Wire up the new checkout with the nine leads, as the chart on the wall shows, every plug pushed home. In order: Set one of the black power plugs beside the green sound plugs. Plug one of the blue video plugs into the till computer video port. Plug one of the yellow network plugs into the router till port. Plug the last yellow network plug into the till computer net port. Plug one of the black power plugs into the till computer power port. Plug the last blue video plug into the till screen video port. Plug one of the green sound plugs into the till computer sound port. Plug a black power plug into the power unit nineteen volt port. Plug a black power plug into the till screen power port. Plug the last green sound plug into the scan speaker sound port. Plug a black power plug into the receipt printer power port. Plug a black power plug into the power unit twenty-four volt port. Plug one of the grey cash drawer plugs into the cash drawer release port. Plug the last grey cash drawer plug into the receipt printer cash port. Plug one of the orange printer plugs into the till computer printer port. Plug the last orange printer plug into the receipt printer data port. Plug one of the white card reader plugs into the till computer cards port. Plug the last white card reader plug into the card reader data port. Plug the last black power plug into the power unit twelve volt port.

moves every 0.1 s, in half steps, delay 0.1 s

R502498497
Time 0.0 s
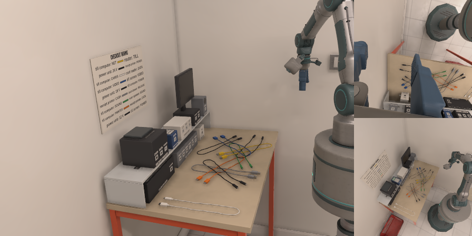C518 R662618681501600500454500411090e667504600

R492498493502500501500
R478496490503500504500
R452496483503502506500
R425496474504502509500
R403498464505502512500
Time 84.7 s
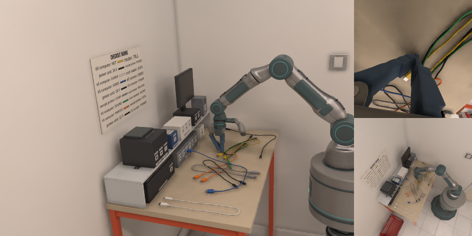C518 R552694672501600501593500464000e623576640

R545496481
R552496476
R557498476
R557496476
R555498476
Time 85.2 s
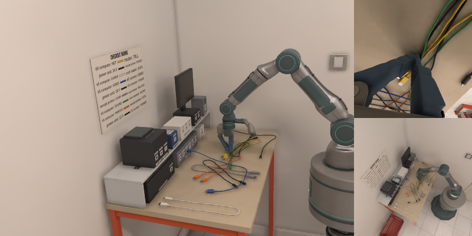C518 R564694667500600501593500464000e631568637

R556498474
R556498474498500499500
R554496473
R548496476
R536498481
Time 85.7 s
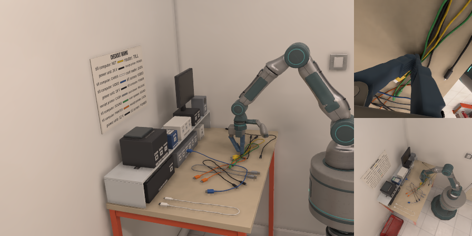C518 R578693660500600501593500464000e640562633

R522498489
R510498494
hold
R503498499
hold
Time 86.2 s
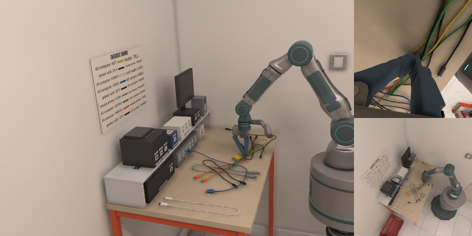C518 R580694658501600500593500464000e641561632

hold
R503490499
R501480498500500500540
R496466500498502499500
R488454500494504499500
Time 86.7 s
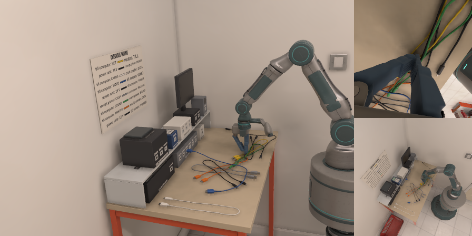C518 R580689658501600499593499463006e643560631

R467450502486512497500
R443454503477522496500
R413464504466534495500
R397472504458540497500
R399486505459540500500
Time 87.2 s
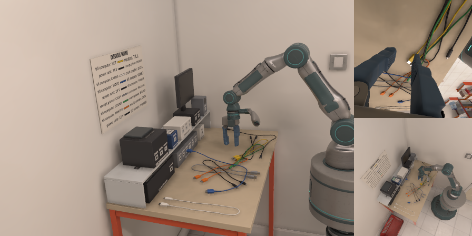C518 R563680659502597477582485445040e634567639

R416498504465536501500
R442508502476526503500
R466514499485514503500
R487510499494506503500
hold
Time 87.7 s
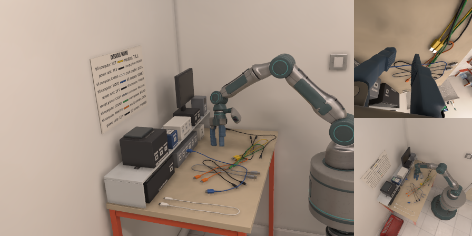C518 R549682660495591458570474434040e625577647

hold
R504498500502508501460
R507498499503516499500
R514498499507530499500
R521500500511542497500
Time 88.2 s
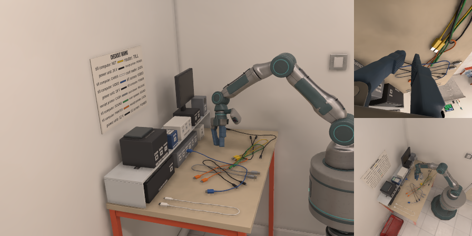C518 R551682660489592463559476423000e628574645

R527498501514552496500
R529500502513558493500
R530498500514560492500
R530500500513560489500
R531498501511560488500
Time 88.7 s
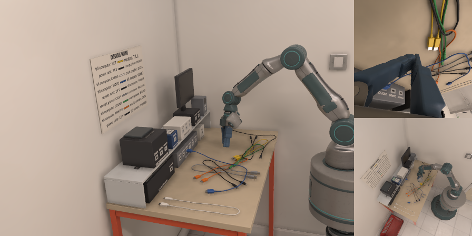C518 R557682661481596481515483403000e638564638

R531500501510560487500
R531498501508560486500
R532500500506560485500
R534498501506562485500
R535500499504562484500
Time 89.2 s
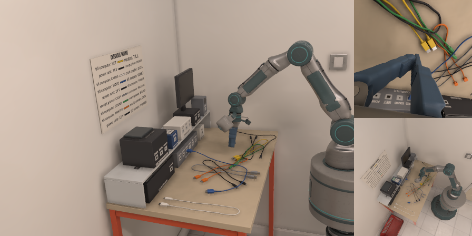C518 R565683661488599496460492409000e642560633

R533500498503560483500
R531504497500556484500
R526516498498548487500
R522530498499536490500
R514540499498520495500
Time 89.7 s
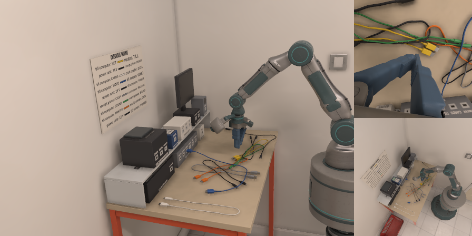C518 R572686661499600499423499437000e640561632

R505542498501508498500
R503534499
R503524499
R502514501
R502508501
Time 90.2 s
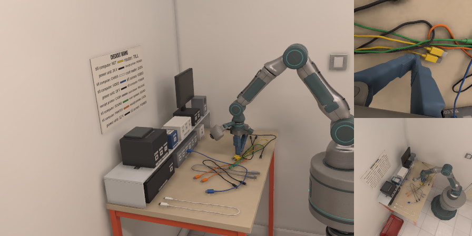C518 R573695661500600500420500440000e636564634

hold
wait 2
R500504500
R498504503
R491504511500504500500
R483502518502508501500
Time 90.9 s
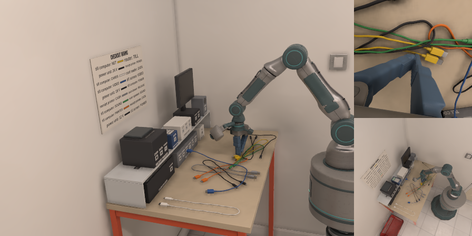C518 R572695662501600499420500440000e635565635

R474496527502510501500
R466496532502510501500
R464496532502512501500
R465496531502514501500
R470496525502512501500
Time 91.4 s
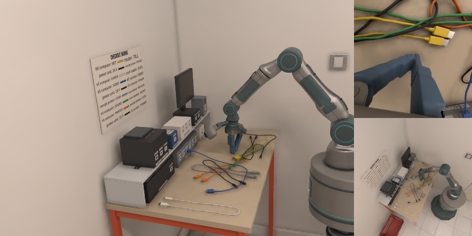C518 R564695669501600500415501448000e630570638

R477498517500508500500
R486496508
R495496504501502503500
hold
hold
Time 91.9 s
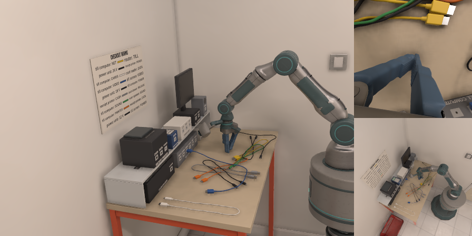C518 R560695672500600500412500453000e628571640

R500498500500500500500
hold
R503498499
hold
R503490499
